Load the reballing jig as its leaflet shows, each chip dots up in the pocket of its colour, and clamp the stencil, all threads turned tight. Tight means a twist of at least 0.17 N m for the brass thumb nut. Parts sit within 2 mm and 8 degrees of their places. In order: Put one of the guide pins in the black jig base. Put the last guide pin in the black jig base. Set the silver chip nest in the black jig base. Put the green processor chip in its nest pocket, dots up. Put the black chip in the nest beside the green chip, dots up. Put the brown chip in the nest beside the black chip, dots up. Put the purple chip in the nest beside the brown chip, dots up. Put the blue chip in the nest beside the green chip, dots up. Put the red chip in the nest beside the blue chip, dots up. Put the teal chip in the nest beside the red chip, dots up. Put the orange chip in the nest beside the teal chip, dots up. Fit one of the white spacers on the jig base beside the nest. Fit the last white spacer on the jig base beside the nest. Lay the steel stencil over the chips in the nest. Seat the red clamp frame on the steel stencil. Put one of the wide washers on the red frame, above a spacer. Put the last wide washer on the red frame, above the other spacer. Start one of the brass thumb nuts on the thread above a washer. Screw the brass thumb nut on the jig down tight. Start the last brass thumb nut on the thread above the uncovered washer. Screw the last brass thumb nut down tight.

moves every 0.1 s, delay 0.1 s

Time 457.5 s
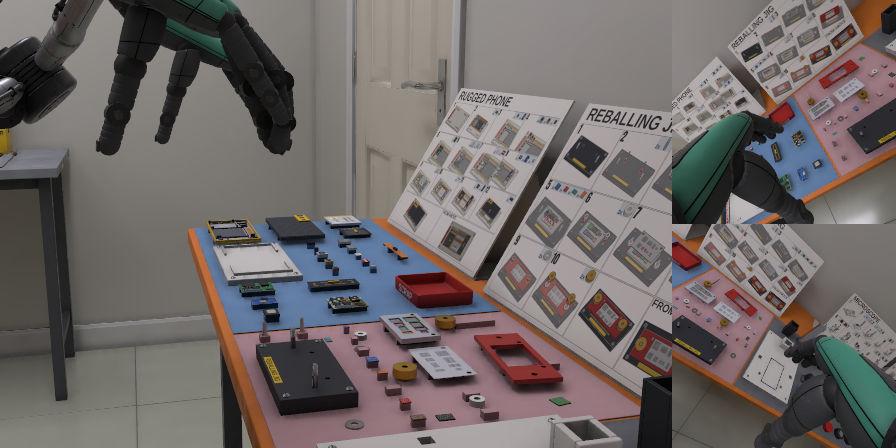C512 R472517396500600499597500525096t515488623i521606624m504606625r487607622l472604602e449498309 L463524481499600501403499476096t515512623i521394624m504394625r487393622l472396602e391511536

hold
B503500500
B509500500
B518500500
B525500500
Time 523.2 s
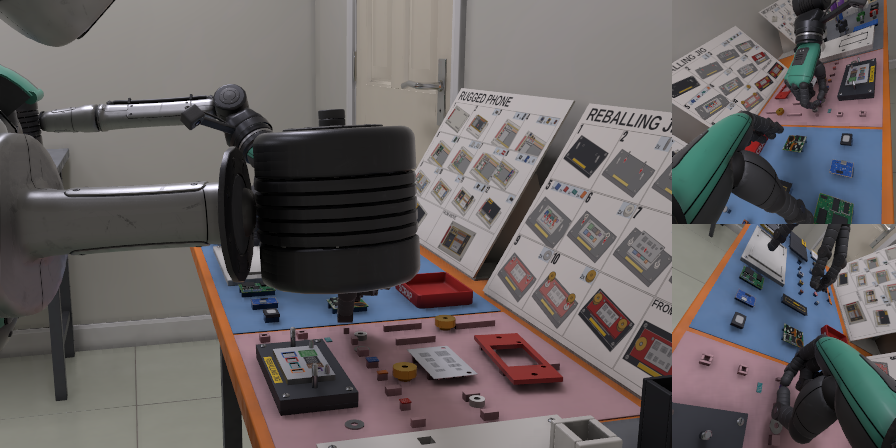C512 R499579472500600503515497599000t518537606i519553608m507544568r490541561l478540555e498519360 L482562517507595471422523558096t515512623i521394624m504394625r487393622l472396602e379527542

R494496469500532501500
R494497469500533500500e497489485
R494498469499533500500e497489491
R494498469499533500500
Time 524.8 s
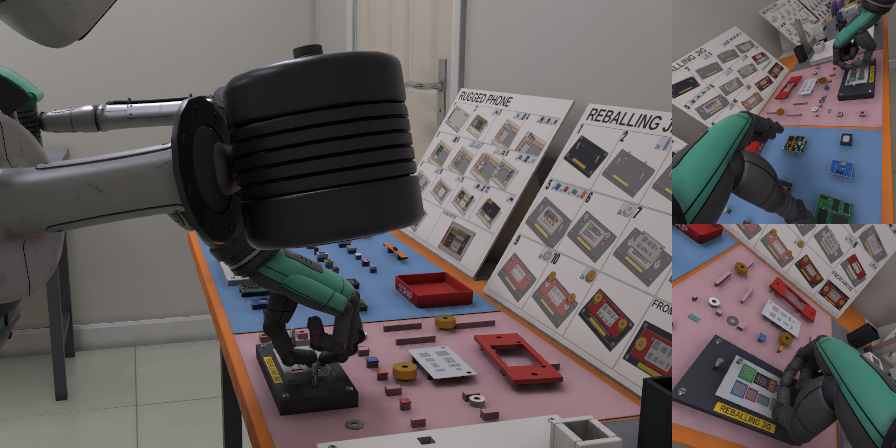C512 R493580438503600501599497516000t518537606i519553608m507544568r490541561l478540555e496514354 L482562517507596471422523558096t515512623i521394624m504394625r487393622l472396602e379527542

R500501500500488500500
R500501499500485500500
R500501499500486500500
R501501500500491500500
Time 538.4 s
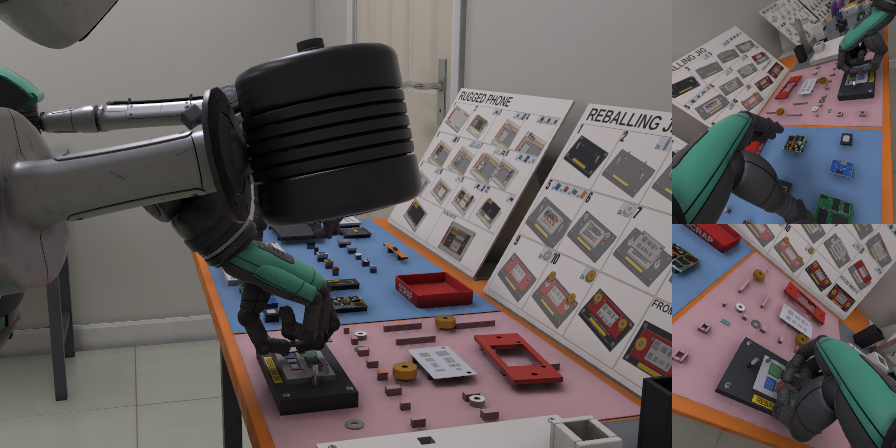C512 R486580445503600501599497516000t517538606i519558607m507543569r490541561l478540555e497513364 L482562517507596471422523558096t515512623i521394624m504394625r487393622l472396602e379527542

hold
R499501499500501500500
R498501498500503500500
R498501498
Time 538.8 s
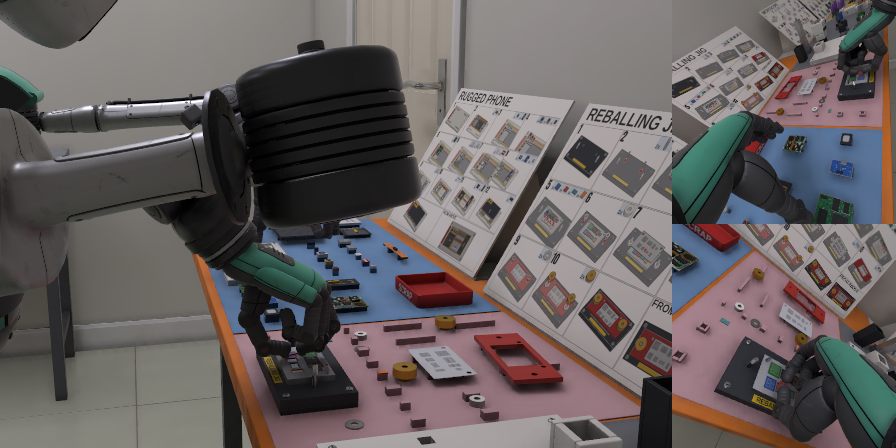C512 R486580445503600501599497515000t517538606i519558607m507543569r490541561l478540555e497513365 L482562517507596471422523558096t515512623i521394624m504394625r487393622l472396602e379527542

R499501499
R500502500
hold
hold
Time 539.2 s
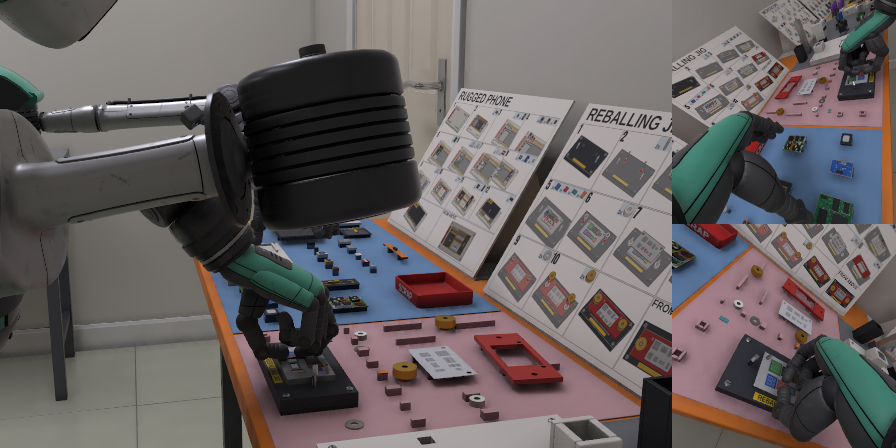C512 R486581444502600501599497514000t517538606i519558607m507543569r490541561l478540555e497514365 L482562517507596471422523558096t515512623i521394624m504394625r487393622l472396602e379527542

hold
Rt500501500i500499500
Rt500501500i500499500
Rt500499500i500501500
Rt500498500i500502500
Rt500497500i500503500
Rt500494500i499504500m500500502r500500502l500500502
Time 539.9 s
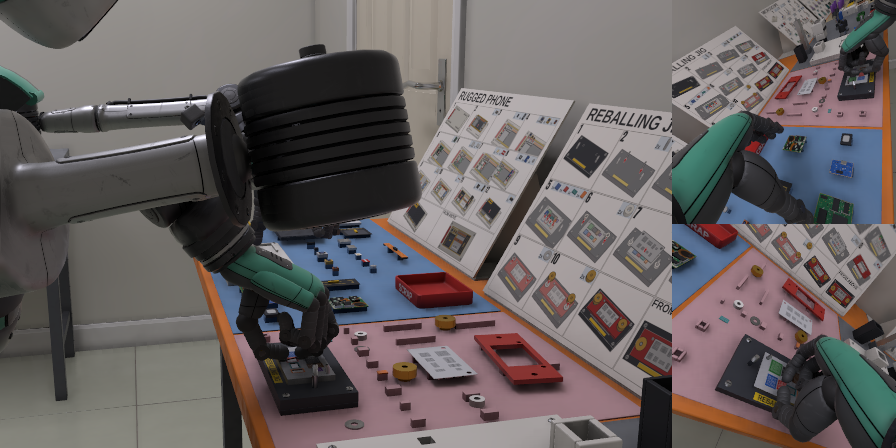C512 R486581444503600501599497514000t517537606i519559607m507543569r490541561l478540555e497514365 L482562517507596471422523558096t515512623i521394624m504394625r487393622l472396602e379527542

Rm500500504r500499503l500499503
Rm500500504r500498503
Rm500500503r500499503l501499503
Rt500499500i500501500m500500502
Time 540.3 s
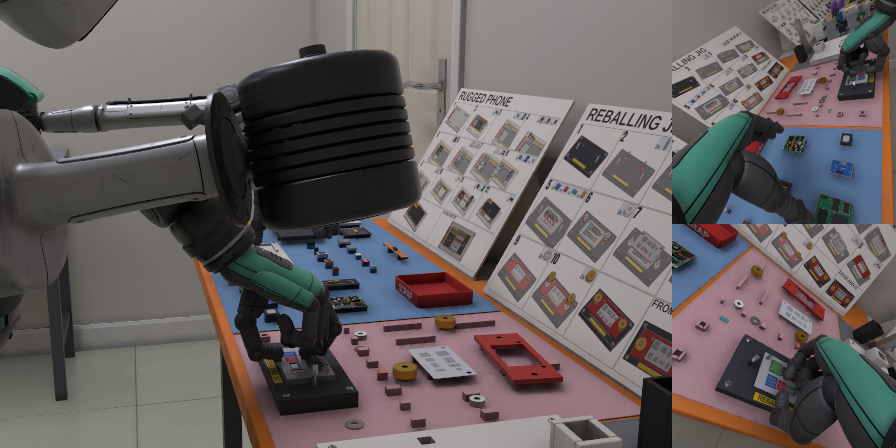C512 R486581444503600501599497514006t517532606i518562607m507543572r490540563l478539558e497514365 L482562517507596471422523558096t515512623i521394624m504394625r487393622l472396602e379527542

R500494500500497500500r500500502
R500483501500490500500
R502479507500481500500
R504484516500473500500e498492482
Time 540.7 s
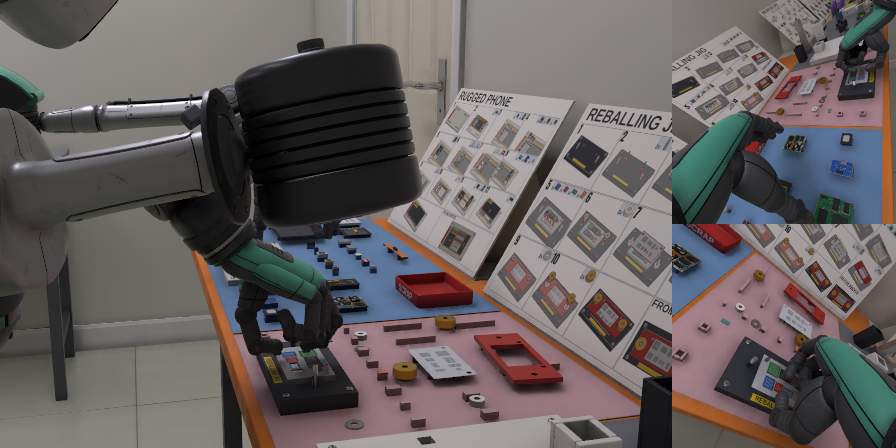C512 R486577445503600501598497520007t517531606i518563607m507543574r490540566l479539560e497512363 L482562517507595471422523558096t515512623i521394624m504394625r487393622l472396602e379527542

R508491523500468500500e498496485
R509497527500465500500e500503486
R509500528501465500500e501508490
R509503527501465500500e502510494
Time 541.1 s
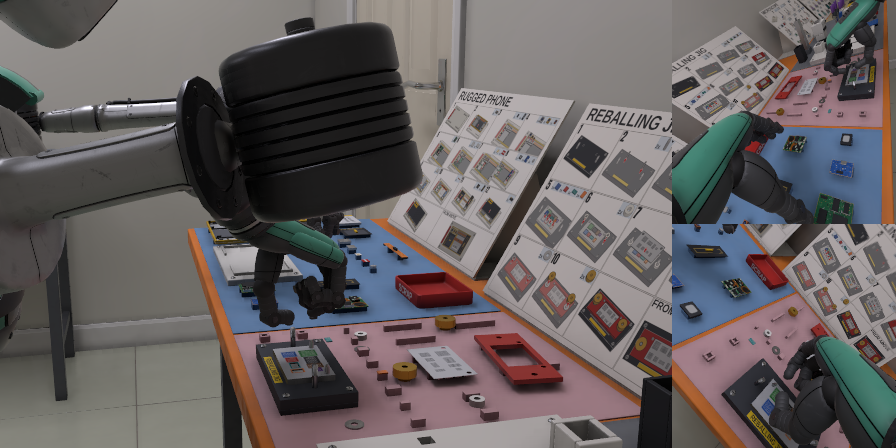C512 R489573455502600501575498566007t517531606i518563607m507543574r490540566l479539560e496512356 L482562517507596471422523558096t515512623i521394624m504394625r487393622l472396602e379527542

R510503527502465500500e502510498
R510505527501465500500e502509505
R509507527501465500500
R508509526501465500500
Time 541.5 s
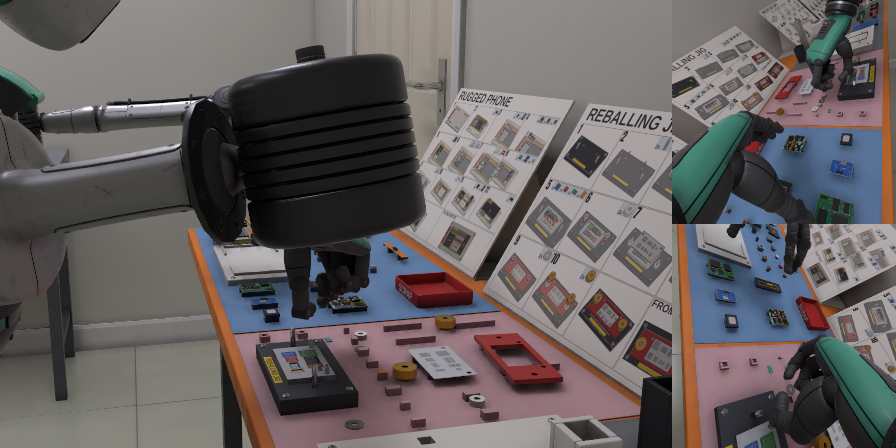C512 R492574465501600502539497592007t517531606i518563607m507543574r490540566l479539560e497514357 L482562517507596471422523558096t515512623i521394624m504394625r487393622l472396602e379527542

R507514521502467501500
R504520512502471501500
R501518504501479500500
R500509501501490500500
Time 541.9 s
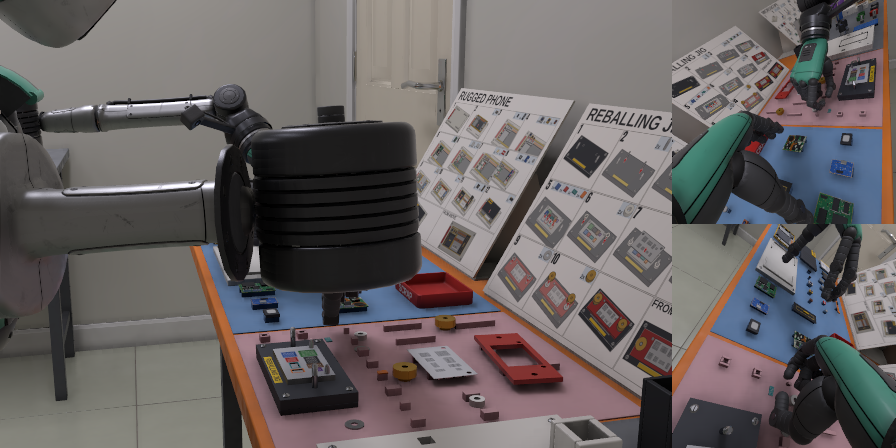C512 R495580474499600504492496600007t517531606i518563607m507543574r490540566l479539560e498524364 L482562517506596471422523558096t515512623i521394624m504394625r487393622l472396602e379527542

hold
hold
hold
hold
